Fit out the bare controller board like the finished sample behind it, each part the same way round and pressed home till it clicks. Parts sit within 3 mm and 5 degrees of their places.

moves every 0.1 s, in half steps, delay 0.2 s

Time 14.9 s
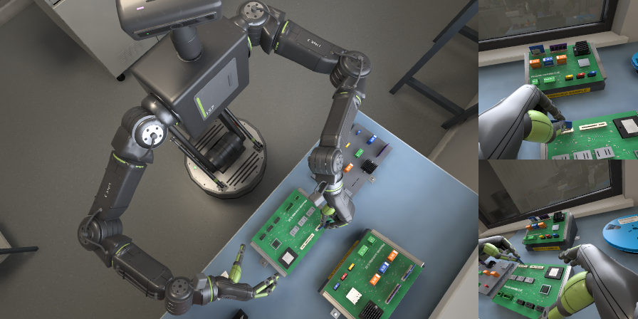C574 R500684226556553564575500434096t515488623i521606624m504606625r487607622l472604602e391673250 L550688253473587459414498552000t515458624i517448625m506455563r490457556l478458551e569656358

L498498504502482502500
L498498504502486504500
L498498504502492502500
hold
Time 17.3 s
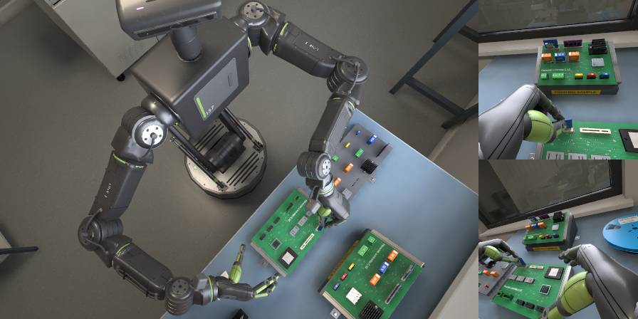C574 R500684226556553564575500434096t515488623i521606624m504606625r487607622l472604602e391673250 L550689253481588456407498535000t516458624i516448625m506455562r490457556l478458551e567656354

hold
hold
L500498502498506500500
L502498502498510498500
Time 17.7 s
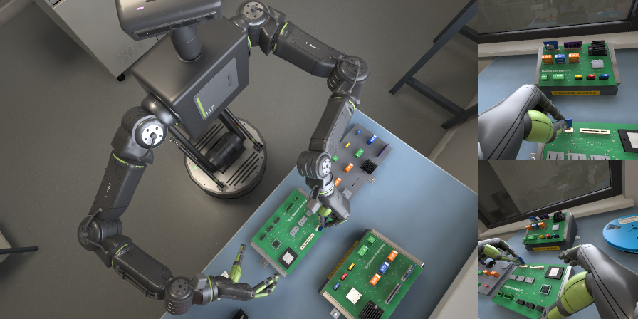C574 R500684226556553564575500434096t515488623i521606624m504606625r487607622l472604602e391673250 L549688253481588456407498535000t516458624i516448625m506455562r490457556l478458551e567655354

L502498504496516496500
L502498504494520497500
L502498504496522496500
L502498502496520496500t504481492
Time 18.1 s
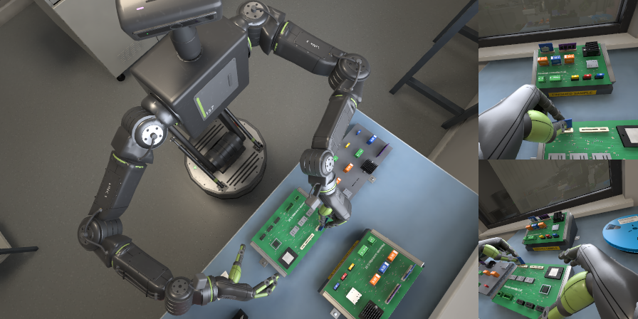C574 R500684226556553564575500434096t515488623i521606624m504606625r487607622l472604602e391673250 L550688253478587455411501546000t516458624i516448625m506455562r490457556l478458551e569656357

L502498502496514496500
L500498504498510498500
L500498504
L500498502498502500500
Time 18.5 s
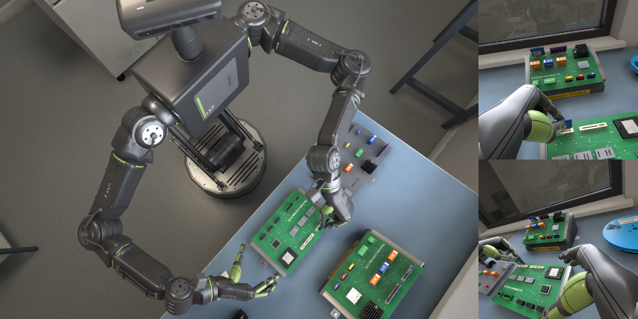C574 R500684226556553564575500434096t515488623i521606624m504606625r487607622l472604602e391673250 L550688253475586456417504555000t515458624i516448625m506455562r490457556l478458551e570656360

hold
hold
L498500504
L498502504500498500500
L498504504
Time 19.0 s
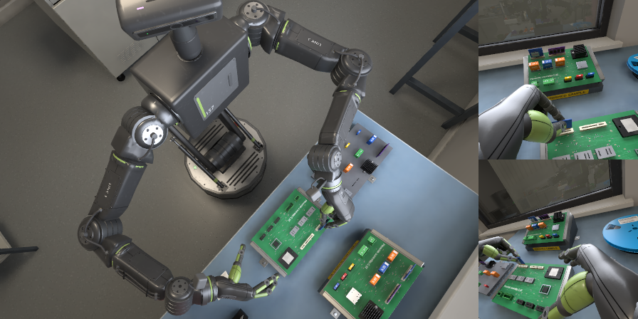C574 R500684226556553564575500434096t515488623i521606624m504606625r487607622l472604602e391673250 L550688253474586456418505557000t515458624i516448625m506455562r490457556l478458551e571657360

L498504502
L500504502
L500506502
L500508504
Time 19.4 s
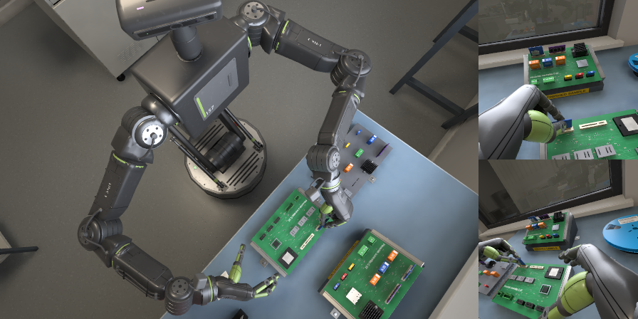C574 R500684226556553564575500434096t515488623i521606624m504606625r487607622l472604602e391673250 L550690253475586456417504556000t515458624i516448625m506455562r490457556l478458551e570658360

L500508504
L500508504
L500508504
hold
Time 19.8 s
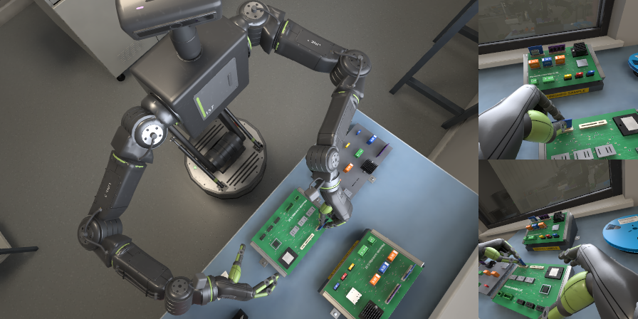C574 R500684226556553564575500434096t515488623i521606624m504606625r487607622l472604602e391673250 L550690253475586455417505556000t516458624i516448625m506455562r490457556l478458551e570658360

hold
L500512504
L501518506
L501522506
L503526506
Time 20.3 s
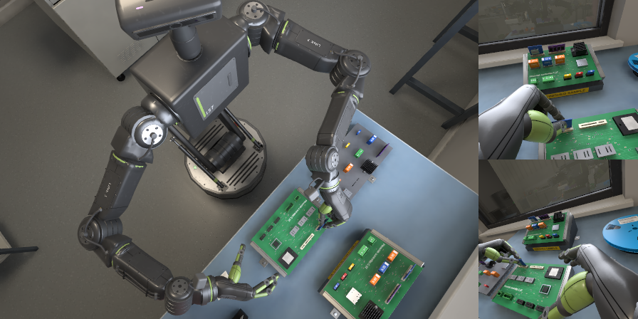C574 R500684226556553564575500434096t515488623i521606624m504606625r487607622l472604602e391673250 L549691253475586455417505556000t516458624i516448625m506455562r490457556l478458551e570658360

L503528506
L501532506504500502500
Lt501481492i504520491
L500528504
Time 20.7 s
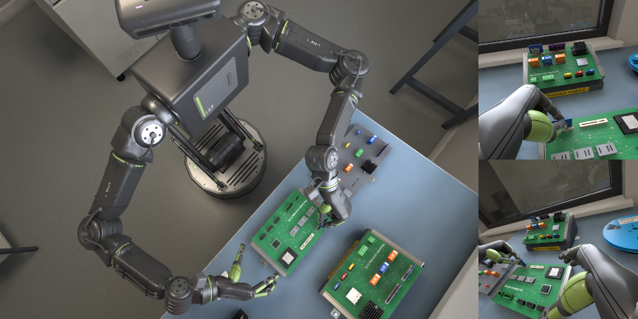C574 R500684227556553564575500434096t515488623i521606624m504606625r487607622l472604602e391673250 L550692254475585454418506556000t517457624i516447626m506455562r490457556l478458551e571659361

L500518502
L502506500
L502500500
L500496500
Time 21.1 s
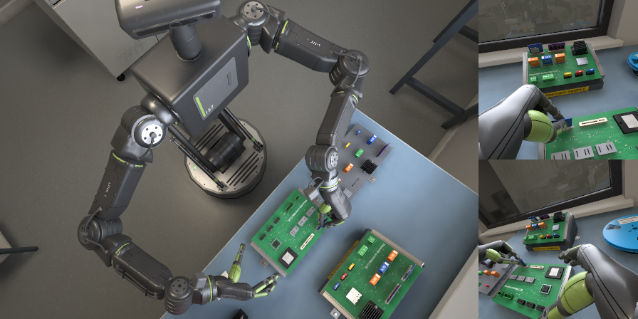C574 R500684226556553564575500434096t515488623i521606624m504606625r487607622l472604602e391673250 L550691253474586455417505556000t516457624i516447626m506455562r490457556l478458551e570659361

L500496502
hold
hold
Lt502486495i503515494
Lt501495498i501505498
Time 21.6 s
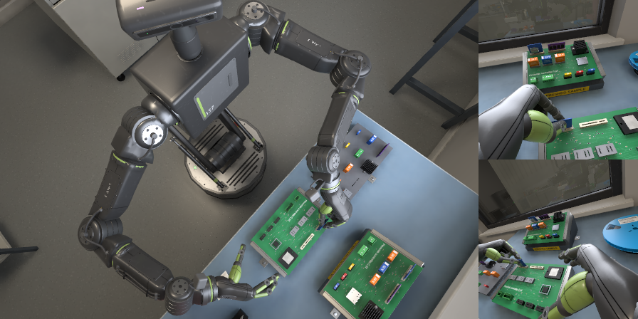C574 R500684226556553564575500434096t515488623i521606624m504606625r487607622l472604602e391673250 L550691253474586456417504556000t516458624i516447626m506455562r490457556l478458551e570658360

Lt500501500i500499500
Lt500503500i499497500
Lt500505500i499495500
Lt500510500i499492499m500501505r500502504l501502504
Lt499510500m500501504l500501503
Lt499506501i499496500m500501508r500502507l501502506
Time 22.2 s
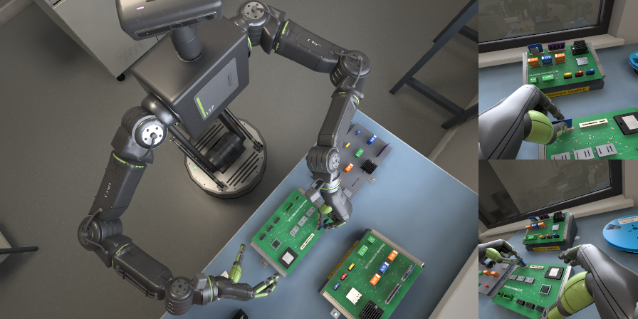C574 R500684226556553564575500434096t515488623i521606624m504606625r487607622l472604602e391673250 L550691253474586456417504556000t516461624i516444626m506455562r490457556l478458551e570658360

L498496504t499501500m500500505r500501504
L500484504l500500503
L503472506t500499500m500500502r500500502l500500502
L510466523m500500502l500500502
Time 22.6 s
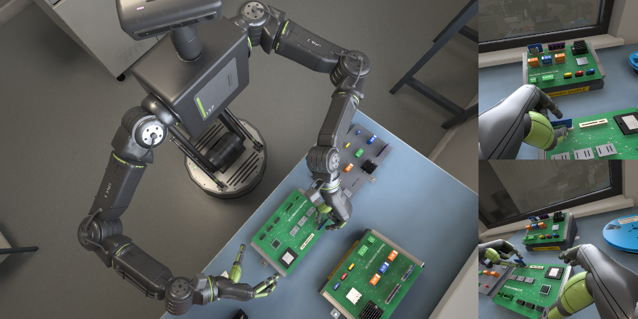C574 R500684226556553564575500434096t515488623i521606624m504606625r487607622l472604602e391673250 L550691253474586456417504556007t515469624i515437626m506456570r490459562l479461557e570658360

L518468547m500500502r500500502
L531474569502502500500m500500502r500500502
L538484585m500500502
L541494591502502500500r500501501
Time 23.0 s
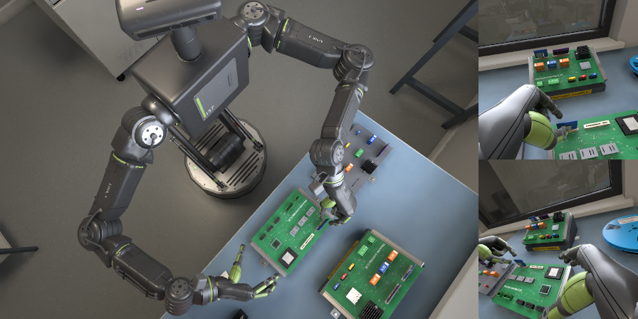C574 R500684226556553564575500434096t515488623i521606624m504606625r487607622l472604602e391673250 L552685258474586456417504556006t515468624i515437626m506456572r490459564l478460559e573655365

L541502593504502500500
L541506593
L541508593504502502500
L541512593
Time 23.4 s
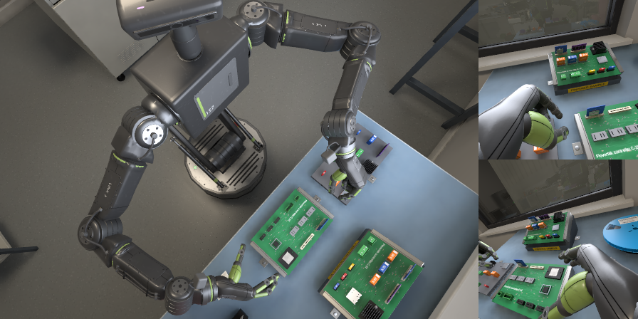C574 R500684226556553564575500434096t515488623i521606624m504606625r487607622l472604602e391673250 L561684277474587458418503557006t515468624i515438626m506456574r490460566l478460559e579654384

L541516591502502500500
L539522591502502500500
L538524589504502500500
L536528581
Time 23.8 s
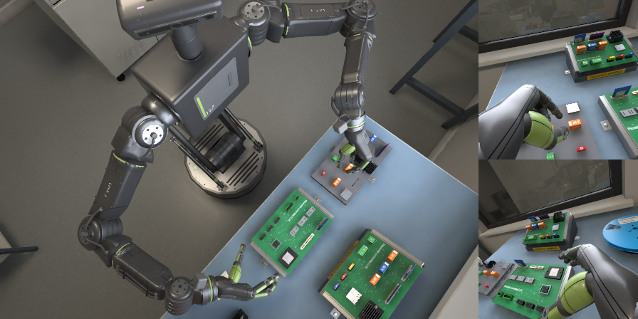C574 R500684226556553564575500434096t515488623i521606624m504606625r487607622l472604602e391673250 L571687299474588460419502558006t515468624i515438626m506456574r490460566l478460559e579655411

L530532567
L521538550
L511538531502500500500
L505532514
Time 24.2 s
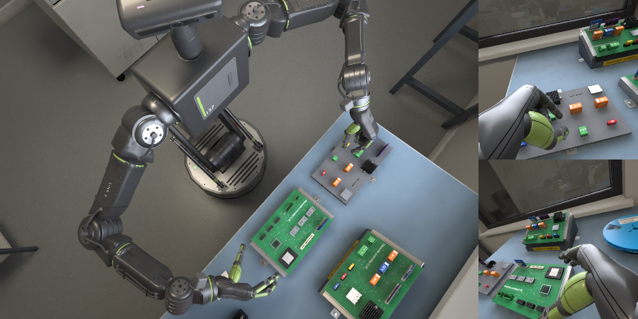C574 R500684226556553564575500434096t515488623i521606624m504606625r487607622l472604602e391673250 L577693314474589462419501559006t515468624i515438626m506456574r490460566l478460559e575655424

L502524504
L498514502
hold
hold
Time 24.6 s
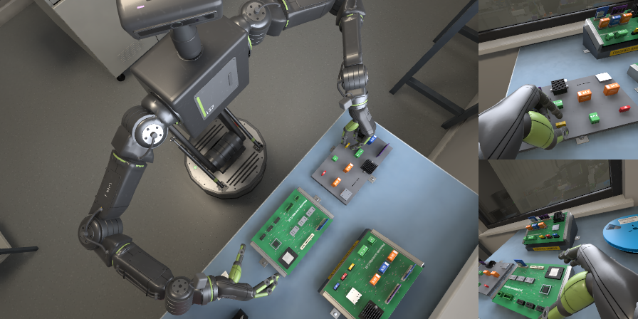C574 R500684226556553564575500434096t515488623i521606624m504606625r487607622l472604602e391673250 L579701318474589463419501559006t515468624i515438626m506456574r490460566l478460559e573657428

hold
L502498500t500495500i501506500
hold
Lt500495500i501506500
Lt500495500i501506500
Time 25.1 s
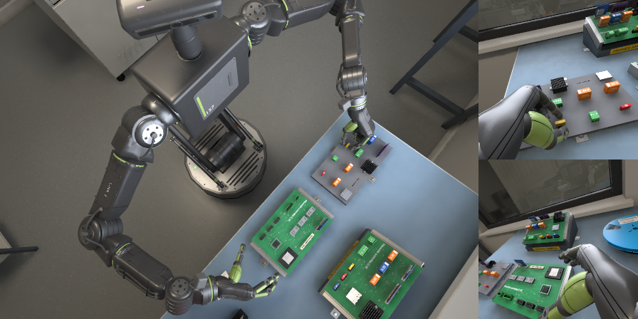C574 R500684226556553564575500434096t515488623i521606624m504606625r487607622l472604602e391673250 L579701318474589463419501559005t515468624i515438626m506456574r490460566l478460559e573657428

Lt500496500i500506500
L500498502t500495500
Lt500496499i500505498
L500496502t501492496i502509496m500500497r500499498l501500498
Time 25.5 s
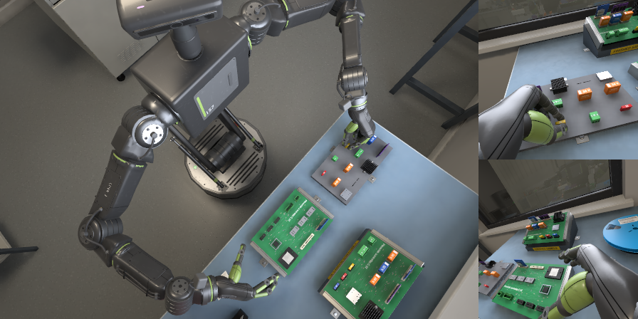C574 R500684226556553564575500434096t515488623i521606624m504606625r487607622l472604602e391673250 L579701318474589463419501559000t515462625i516445627m506456574r490460566l478460559e573657428

L498484500t501489495i502510495r500500497
L494470497t501487495i501507497m500500497l501500497
L480464484m500500497r500500497
L465464467t502489497m500500497r500500497l500500498
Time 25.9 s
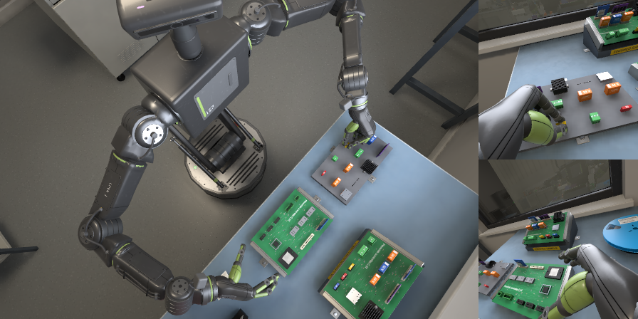C574 R500684226556553564575500434096t515488623i521606624m504606625r487607622l472604602e391673250 L579700318474589463419501559000t515464625i517449626m506456572r490460564l479460558e573657428

L447466451t502491497i502510496m500500497l500500498
L436470440m500500497r500500497l500500498e521498424
L429476432e522496414
L425482431m500500497r499499497l500499498
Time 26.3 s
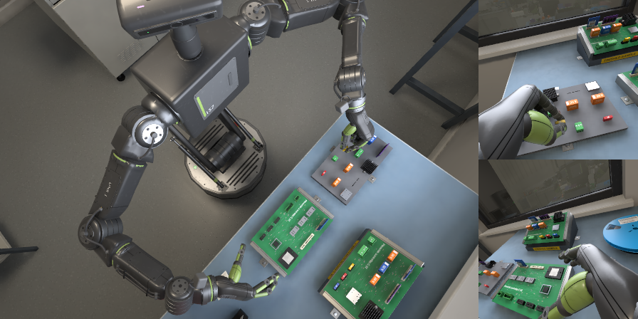C574 R500684226556553564575500434096t515488623i521606624m504606625r487607622l472604602e391673250 L572693311474589463419501559000t515461624i516446626m506456568r491460561l479460555e576656420

L425484431
L427482430i501509497m500500497l500499498
L427490432
L427492432m500499498r500499499l500499499
